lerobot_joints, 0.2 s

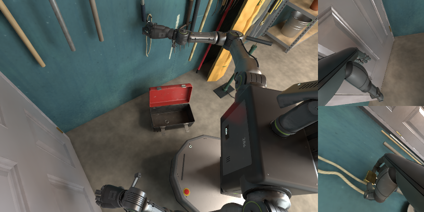R joints -2 80 107 -8 -24 -2, 654 -701 831, 71 -70 0, 70 71 0, 21, tips 20 29 128, 20 81 130, 7 53 75, -12 51 67, -26 50 61. L joints 20 11 120 8 -102 10, 601 265 546, 0 0 -100, -100 0 0, 114, tips 18 13 147, 25 -124 148, 5 -124 149, -15 -125 145, -33 -123 122. Torso joints 409. Camera 455 303 1509, 2 -52 -85, -98 -18 9
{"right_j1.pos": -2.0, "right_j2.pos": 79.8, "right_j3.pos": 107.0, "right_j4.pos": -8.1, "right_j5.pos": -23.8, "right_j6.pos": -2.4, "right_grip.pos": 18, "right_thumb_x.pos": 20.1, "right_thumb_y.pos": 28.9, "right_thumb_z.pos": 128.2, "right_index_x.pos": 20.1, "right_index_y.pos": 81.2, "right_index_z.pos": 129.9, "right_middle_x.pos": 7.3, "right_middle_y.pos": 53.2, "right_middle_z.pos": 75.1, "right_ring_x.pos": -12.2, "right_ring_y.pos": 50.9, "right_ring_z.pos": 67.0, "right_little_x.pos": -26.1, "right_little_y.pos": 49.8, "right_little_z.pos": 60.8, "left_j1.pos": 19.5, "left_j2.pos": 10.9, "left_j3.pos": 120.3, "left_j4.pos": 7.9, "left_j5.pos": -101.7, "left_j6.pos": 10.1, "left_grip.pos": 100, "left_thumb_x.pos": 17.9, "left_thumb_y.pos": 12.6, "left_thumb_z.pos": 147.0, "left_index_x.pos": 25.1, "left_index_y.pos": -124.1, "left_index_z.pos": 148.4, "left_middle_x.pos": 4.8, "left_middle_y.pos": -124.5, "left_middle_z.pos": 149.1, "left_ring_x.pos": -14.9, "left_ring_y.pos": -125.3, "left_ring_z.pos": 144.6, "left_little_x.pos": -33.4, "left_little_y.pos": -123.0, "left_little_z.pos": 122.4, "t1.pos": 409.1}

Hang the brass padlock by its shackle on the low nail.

{"right_j1.pos": -2.2, "right_j2.pos": 80.3, "right_j3.pos": 107.3, "right_j4.pos": -8.5, "right_j5.pos": -24.1, "right_j6.pos": -1.6, "right_grip.pos": 5, "right_thumb_x.pos": 20.9, "right_thumb_y.pos": 42.5, "right_thumb_z.pos": 123.6, "right_index_x.pos": 22.2, "right_index_y.pos": 67.2, "right_index_z.pos": 124.3, "right_middle_x.pos": 7.3, "right_middle_y.pos": 52.7, "right_middle_z.pos": 75.4, "right_ring_x.pos": -12.0, "right_ring_y.pos": 50.3, "right_ring_z.pos": 67.1, "right_little_x.pos": -25.5, "right_little_y.pos": 49.3, "right_little_z.pos": 60.9, "left_j1.pos": 19.5, "left_j2.pos": 10.9, "left_j3.pos": 120.3, "left_j4.pos": 7.9, "left_j5.pos": -101.7, "left_j6.pos": 10.2, "left_grip.pos": 100, "left_thumb_x.pos": 17.9, "left_thumb_y.pos": 12.6, "left_thumb_z.pos": 147.0, "left_index_x.pos": 25.1, "left_index_y.pos": -124.1, "left_index_z.pos": 148.4, "left_middle_x.pos": 4.8, "left_middle_y.pos": -124.5, "left_middle_z.pos": 149.1, "left_ring_x.pos": -14.9, "left_ring_y.pos": -125.3, "left_ring_z.pos": 144.6, "left_little_x.pos": -33.4, "left_little_y.pos": -122.9, "left_little_z.pos": 122.4, "t1.pos": 409.2}
